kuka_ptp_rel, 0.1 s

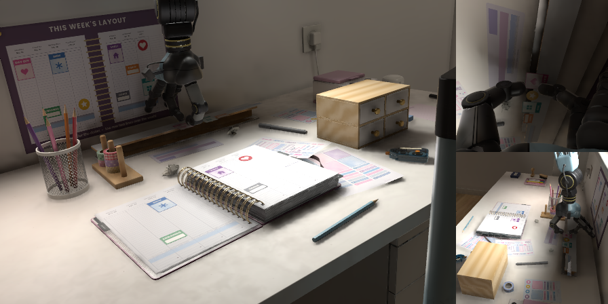R joints 26 79 -1 81 6 16 -24, 705 -317 49, 7 -1 -100, 99 -15 7, 21, tips 0 -24 158, 30 125 157, 0 21 160, -30 125 157. Torso joints 802. Base. Camera -101 385 361, 65 -68 -36, -74 -66 -9

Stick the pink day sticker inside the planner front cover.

PTP_REL {A1 0.00, A2 0.41, A3 0.01, A4 -0.33, A5 -0.01, A6 -0.11, A7 0.02}
GRIP(21.6)
